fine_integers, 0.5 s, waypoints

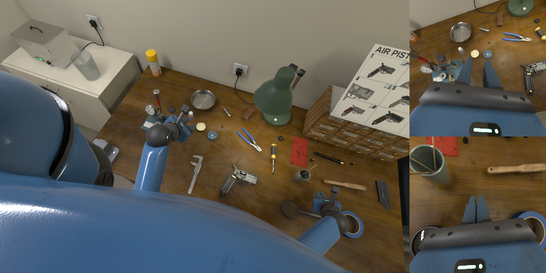R 430 -419 51, 62 -9 -78, 18 -95 25, 7. L 435 227 296, 69 -8 -72, -37 -89 -25, 29. Base. Head 22 63. Camera 89 24 962, 42 17 -89, 37 -93 0
42986,-41928,5149,27784,3766,9531,656,43462,22718,29560,-27399,6887,-11417,2850,0,0,0,3753,10982

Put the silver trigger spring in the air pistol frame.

37685,-43479,5649,24226,13419,3944,0,43477,22707,29559,-27400,6888,-11412,2850,32,33,-4,3736,10979
